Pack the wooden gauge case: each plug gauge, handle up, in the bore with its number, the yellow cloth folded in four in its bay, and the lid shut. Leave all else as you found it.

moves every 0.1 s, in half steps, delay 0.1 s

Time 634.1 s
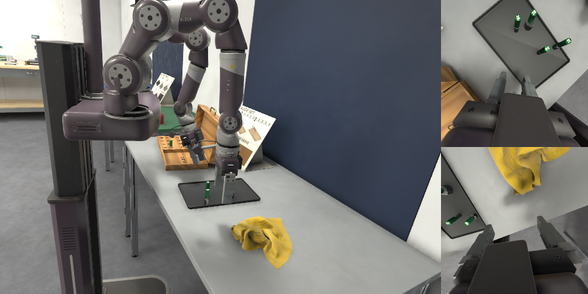C519 R514603438500600500522500402094e499478439 L492613515536591479449501414036e479492529

L528502370498548499500
L527502372497546500500
L523500377497544500500
L520506399497536500500
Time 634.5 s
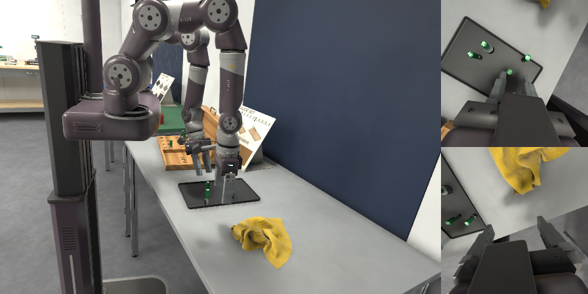C519 R514603438500600500522500402094e499478439 L498613488528591469424501435036e478492510

L514516429498526499500
L506518460498516499500
hold
L498502499
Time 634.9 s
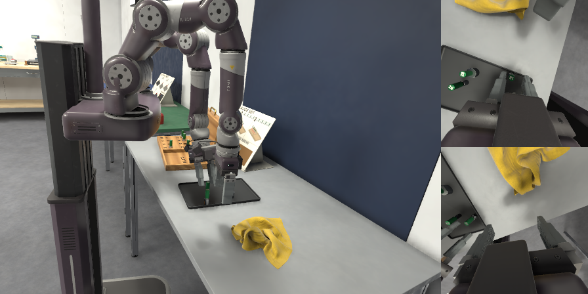C519 R514603438500600500522500402094e499478439 L501616475523591464414501448036e478495501

hold
hold
hold
hold
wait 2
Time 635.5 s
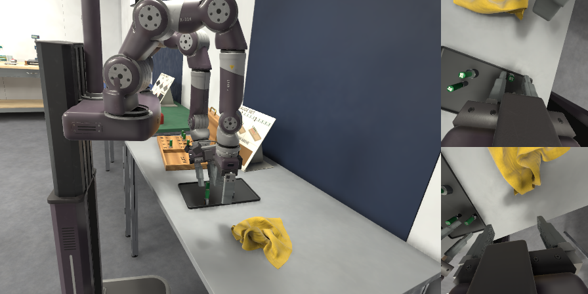C519 R514603438500600500522500402094e499478439 L501616475523590464414501449036e478496501

hold
L498498503
L497498505
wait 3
L501514506
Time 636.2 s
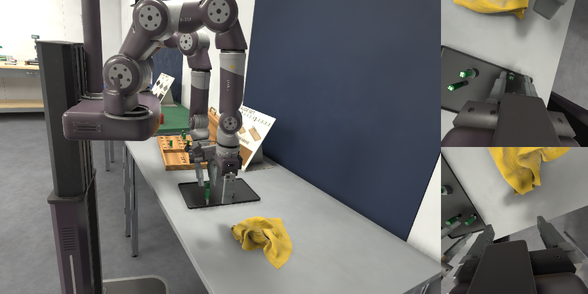C519 R514603438500600500522500402094e499478439 L501616475523590464414501449036e478496502

L501530508
L501540508
L498542506
L498540503
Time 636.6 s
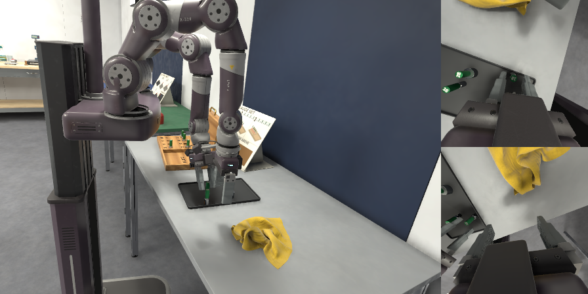C519 R514603438500600500522500402094e499478439 L502622476523590464414501449036e480501502

L497532500500500500464
L497516500
hold
hold
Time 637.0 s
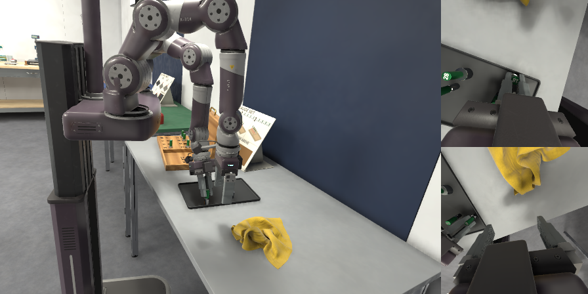C519 R514603438500600500522500402094e499478439 L502628476522590464414501449015e481507501

hold
hold
L498496503
L496472502
L497440500
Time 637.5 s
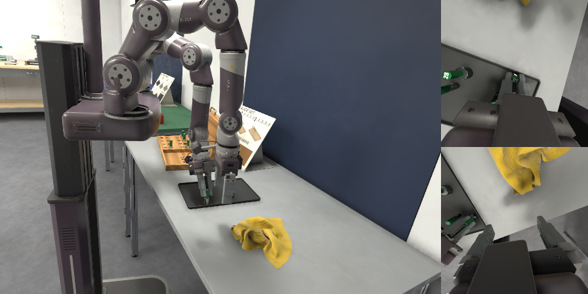C519 R514603438500600500522500402094e499478439 L502628476522591464414500449015e481507501

L494408508500498500500
L489394522500494500500
L472420561500486500500
L457460599500476500500
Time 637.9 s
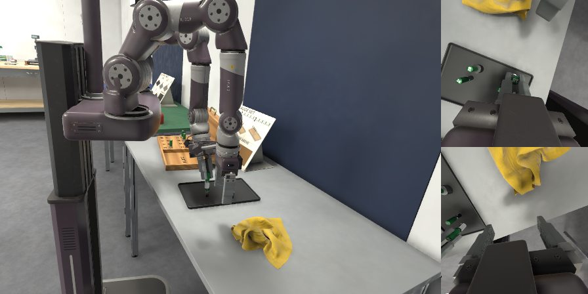C519 R514603438500600500522500402094e499478439 L500609479524590465416501446015e477491504

L449486621500470500500
L449494628500468500500
L447498627502468501500
L446500626502468501500
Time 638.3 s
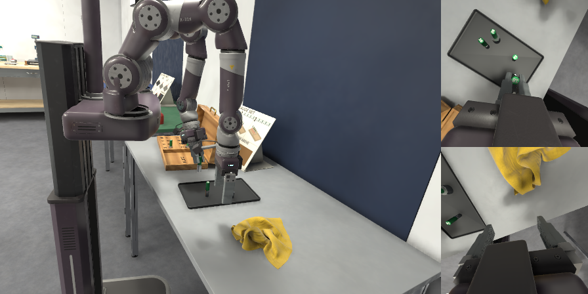C519 R514603438500600500522500402094e499478439 L490606504531590469429500430015e476485519

L444500627502466501500
L444498627500466500500
L446498628501468498500
L446500626502468501500
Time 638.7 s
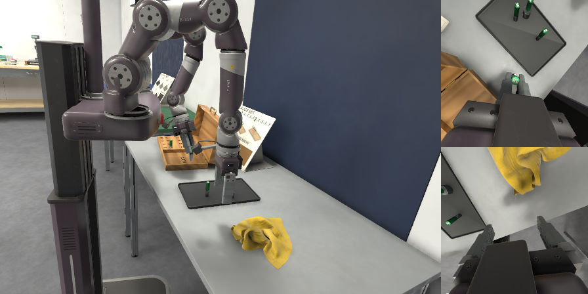C519 R514603438500600500522500402094e499478439 L479606531537590477447499415015e474487545

L446500626502466501500
L446498626502466501500
L446498626502468501500
L446498626502468501500
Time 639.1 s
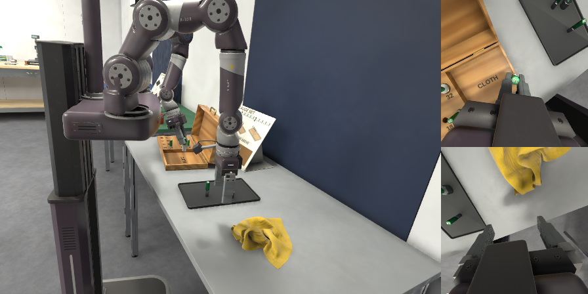C519 R514603438500600500522500402094e499478439 L469606557541590486468500405015e457487575

L446498626502468501500
L447498627502468501500
L444498627502468501500
L444498627502468501500
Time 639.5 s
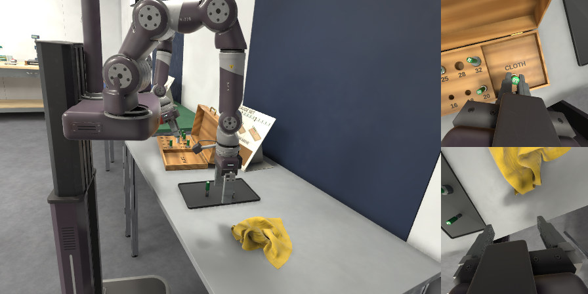C519 R513603438500600500522500402094e499478439 L458606584543590495490500400015e436485591

L444500627502466501500
L447504624500468500500
L456524601500474500500
L467546575502480501500
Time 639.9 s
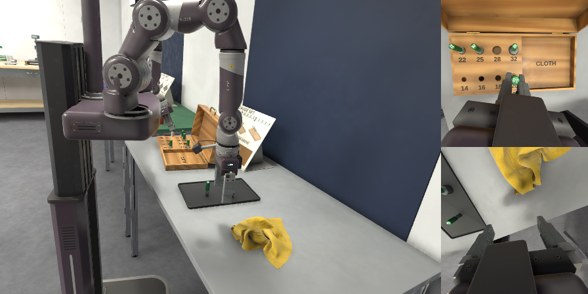C519 R513603438500600500522500402094e499478439 L447607610543590505512499401015e422485600

L481556541
L492550514
L497530500502498501500
L497510498
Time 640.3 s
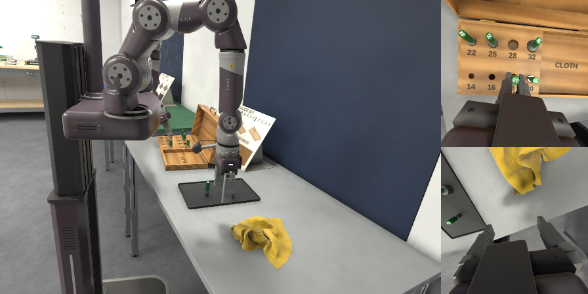C519 R513603438500600500522500402094e499478439 L444618617542590508519500402015e419496605

hold
hold
hold
hold
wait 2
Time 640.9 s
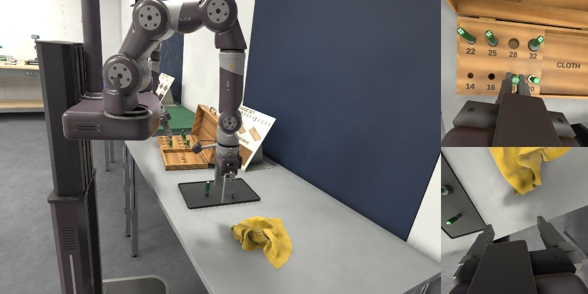C519 R513603438500600500522500402094e499478439 L443619617542590508519500402015e419497606

hold
hold
hold
L501498496
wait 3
L497498498
L496502499
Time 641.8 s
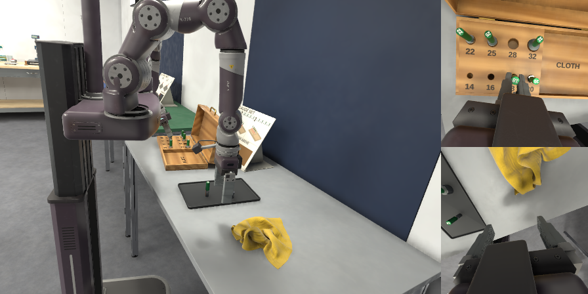C519 R513603438500600500522500402094e499478439 L444619617542590508519500402015e419498605

L493506500
L493508500
L496508499
L497508500
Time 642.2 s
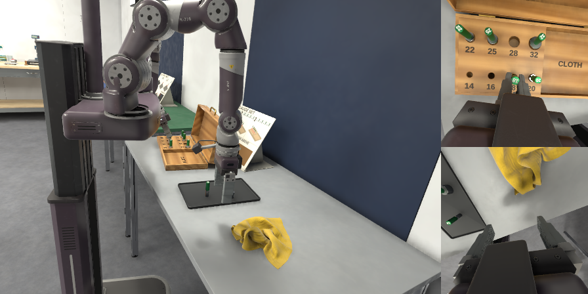C519 R513603438500600500522500402094e499478439 L443621617542590508519500402015e418499606

L498508499
L500510497
L500510497
L500510497
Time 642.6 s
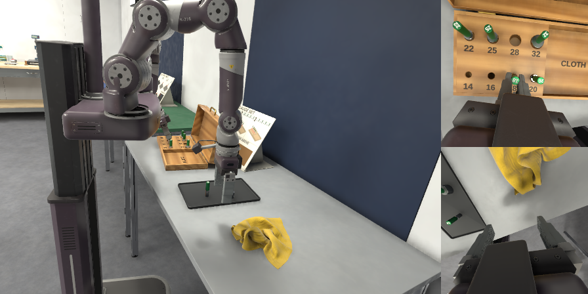C519 R513603438500600500522500402094e499478439 L442623617542590509519500402015e418501606

L501512496
L501510496
L501508496
L501508496
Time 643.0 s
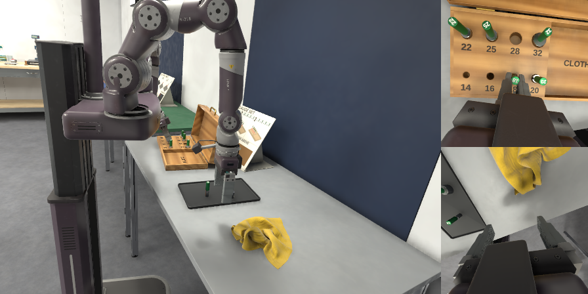C519 R513603438500600500522500402094e499478439 L442625617542590509519500402015e418504607

L501508496
hold
hold
hold
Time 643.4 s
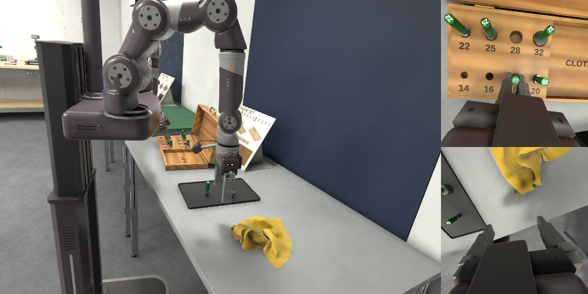C519 R513603438500600500522500402094e499478439 L442627617542590509519500402015e418506607

L501498496500500500515
hold
hold
hold
L498484499498500499503
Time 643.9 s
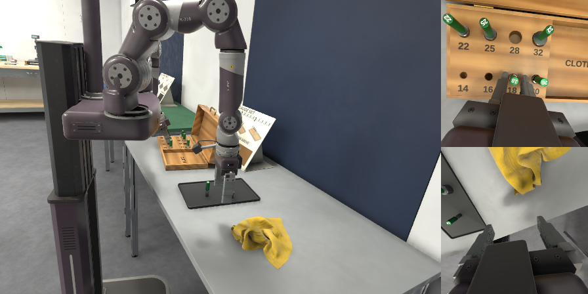C519 R513603438500600500522500402094e499478439 L443627617542591509519500402030e418506607

L498458499
L504436483500504500503
L518426454500510500500
L535438422501514498500
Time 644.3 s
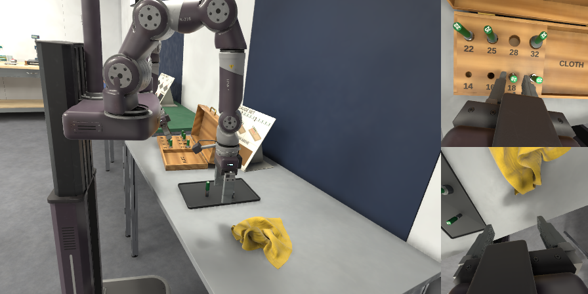C519 R513603438500600500522500402094e499478439 L443620616542591508519500402036e418498606

L549466395501520498500
L556490378500524500500
L557500374498526499500
L556502373498526499500
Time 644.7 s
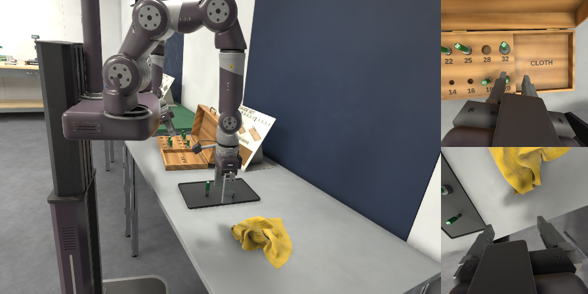C519 R513603438500600500522500402094e499478439 L452611597543590503506501400036e428490598

L554502374500524500500
L554500372500524500500
L554500372498526499500
L553500373498526499500
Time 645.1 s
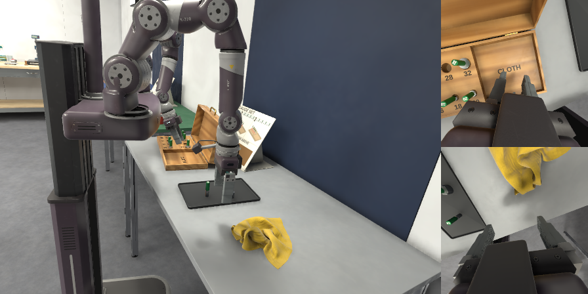C519 R513603438500600500522500402094e499478439 L464612571542591496488501401036e447492587

L552502375500526500500
L553500376500526500500
L553500376500524497500
L553500376500524497500
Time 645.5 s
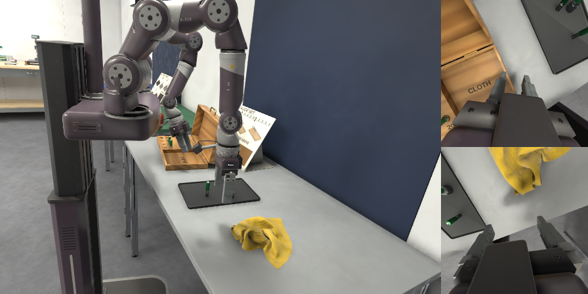C519 R514603438500600500522500402094e499478439 L477613545540591488470501405036e471494562

L553500376498526499500
L553500376498526499500
L555502377498526499500
L554502379498526499500
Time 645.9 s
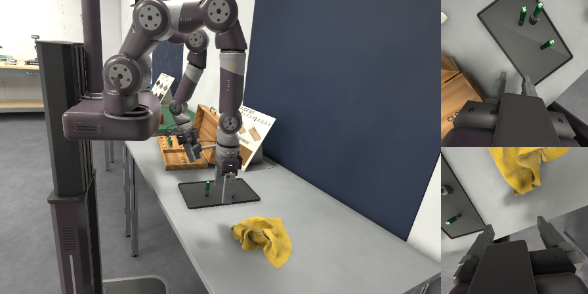C519 R514603438500600500522500402094e499478439 L488613519538591482454501411036e479493529

L553502383497524500500
L543506401497520500500
L530514430498514499500
L516516460498508499500
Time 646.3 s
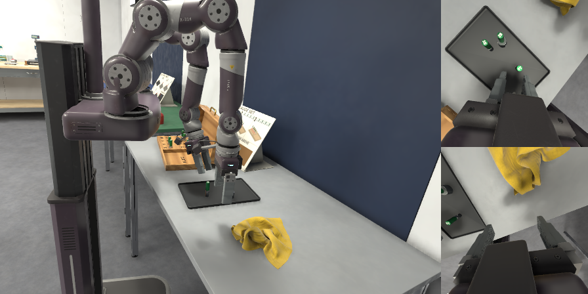C519 R514603438500600500522500402094e499478439 L499614495534591475440501420036e477492510

L504510483
hold
L497500500500502500500
hold
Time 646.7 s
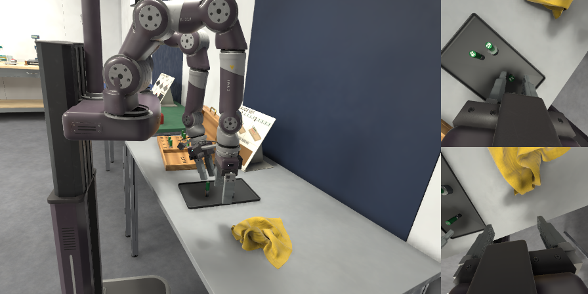C519 R514603438500600500522500402094e499478439 L502616490534590474438501422036e478495507

hold
L499498502
hold
hold
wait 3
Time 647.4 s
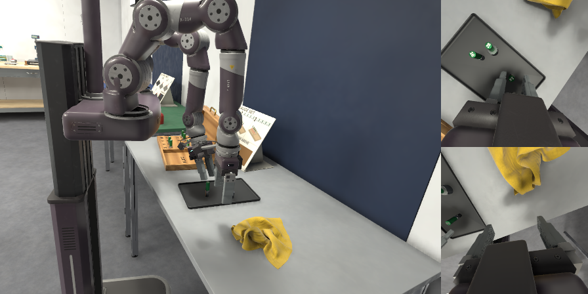C519 R514603438500600500522500402094e499478439 L502616490533591474437501422036e478495507

L498498503
L497498505
hold
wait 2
L497514505
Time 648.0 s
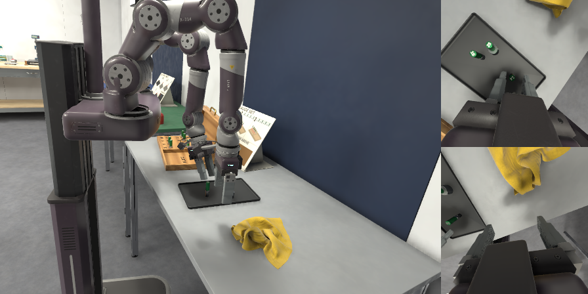C519 R514603438500600500522500402094e499478439 L502616490533591474437501422036e478495507

L495528511
L496538509
L497542505
L498538503
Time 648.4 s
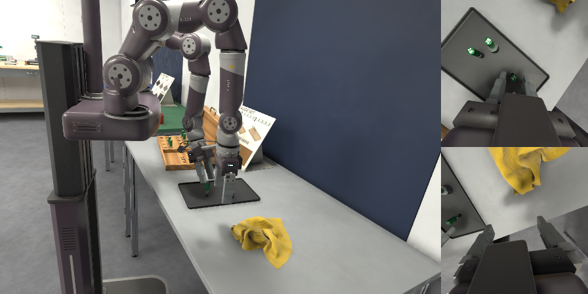C519 R514603438500600500522500402094e499478439 L501621491533591474437501422036e480500508

L499528502500500500464
L497516500
hold
L496502502
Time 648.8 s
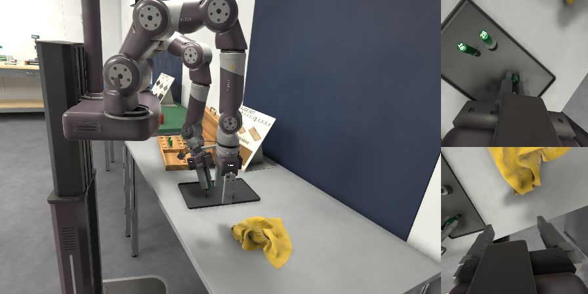C519 R514603438500600500522500402094e499478439 L501628491533591474437500422015e481506507

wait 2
L496498502
L496474502
L498442503500498500500
L494408508
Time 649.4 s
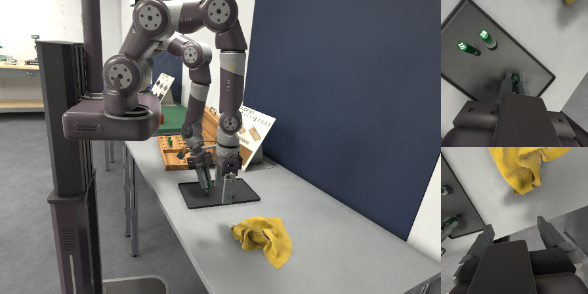C519 R514604438500600500522500402094e499478439 L501626492533591474437500422014e481504507

L488394521500494500500
L472420561500484500500
L456458601500474500500
L448486622500468500500
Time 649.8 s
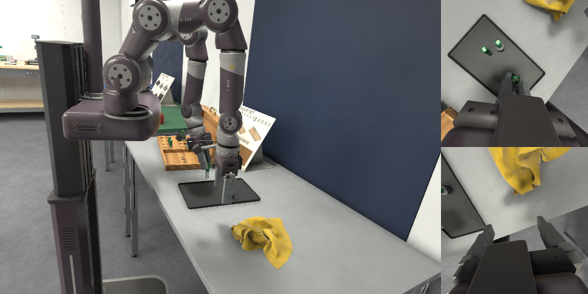C519 R513603438500600500522500402094e499478439 L498608497535591476441501419014e475486513

L446496628500466500500
L443500629500466500500e506510607
L443500626503466500500e497512623
L441498625503466500500e478512636
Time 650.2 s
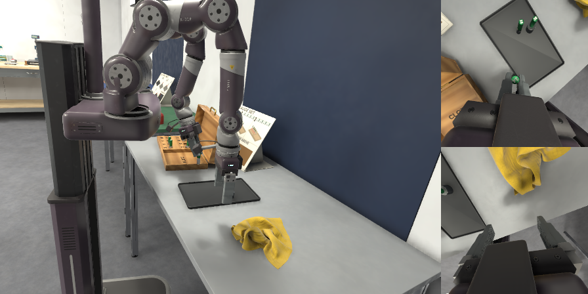C519 R514603438500600500522500402094e499478439 L488606523539590483461499408014e476486533

L441498625502466501500e455508647
L443498626500464500500e432504648
L443500626502464501500
L443500626502466501500
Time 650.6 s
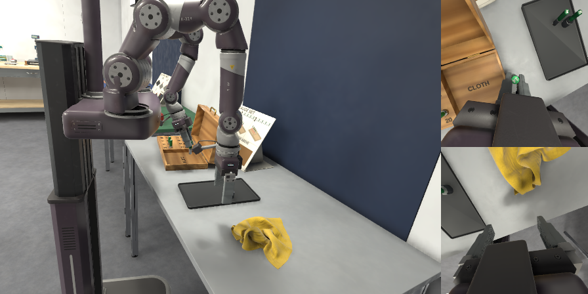C519 R514603438500600500522500402094e499478439 L477606549543590493485499401014e467487564

L443498626502466501500
L442498628502466501500
L444498627502466501500
L444498627502466501500
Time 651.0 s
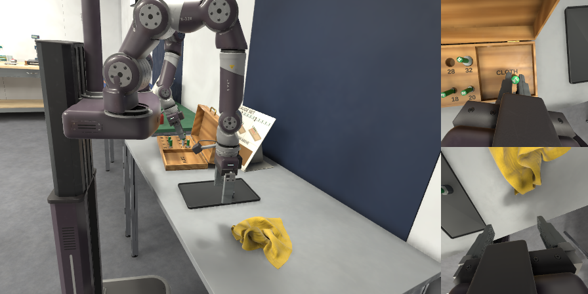C519 R513603438500600500522500402094e499478439 L465606576543590503509499400014e445486585

L442498628502466501500
L442498628502466501500
L442498628502466501500
L442498628502466501500
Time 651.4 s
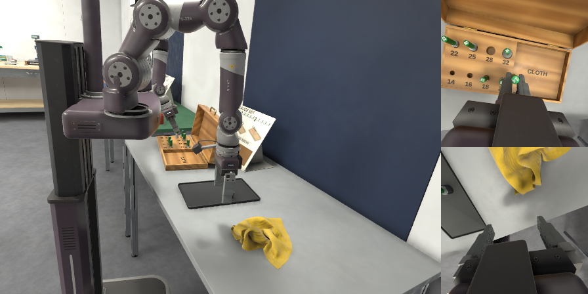C519 R513603438500600500522500402094e499478439 L453606603541590513532499405014e429484595

L440498627500464500500
L440498627500464500500
L442504621502468501500
L454526597502474501500
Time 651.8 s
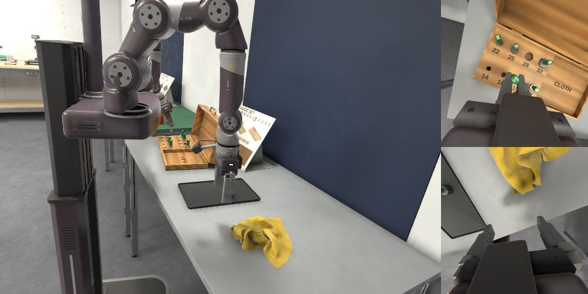C519 R513603438500600500522500402094e499478439 L441606629537590522554498416014e420486602

L467550567502480501500
L483558535
L494552513
L497530500
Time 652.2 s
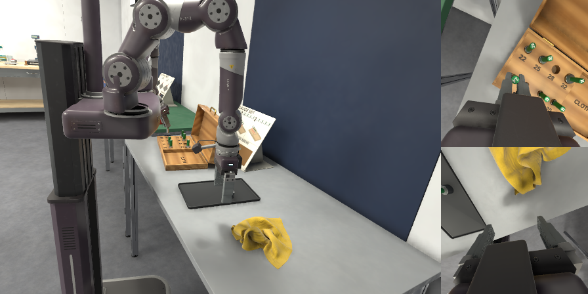C519 R513603438500600500522500402094e499478439 L434615644533591527565499424014e416496608

hold
hold
L500498497
hold
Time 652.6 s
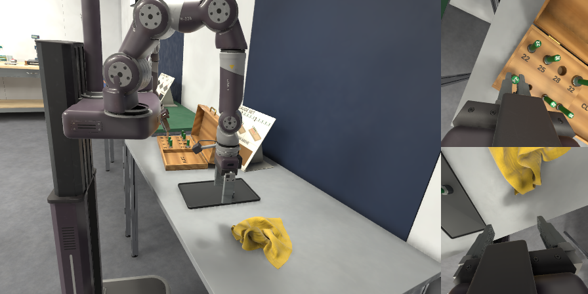C519 R513603438500600500522500402094e499478439 L434619644533590528566500424014e416500609

hold
hold
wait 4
L501496496
hold
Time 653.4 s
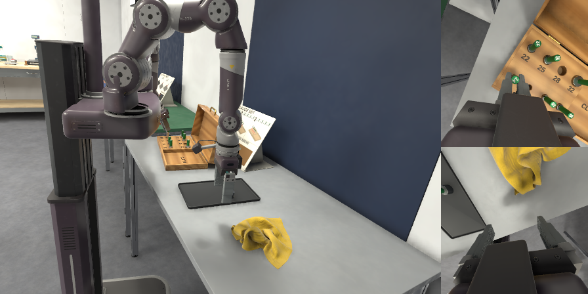C519 R513603438500600500522500402094e499478439 L434619644533590528566499424014e416500609

hold
hold
L498500496
L496502495
L496506495
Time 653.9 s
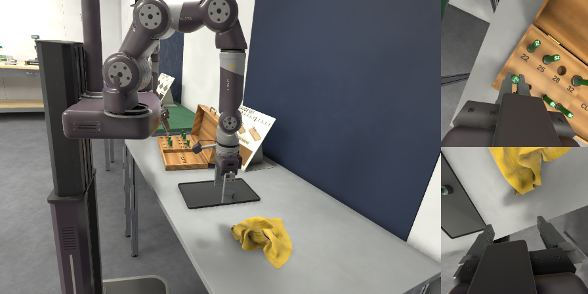C519 R513603438500600500522500402094e499478439 L434619644533590528565499424014e416500609

L498508496
L498508499
L500508500
L498508499
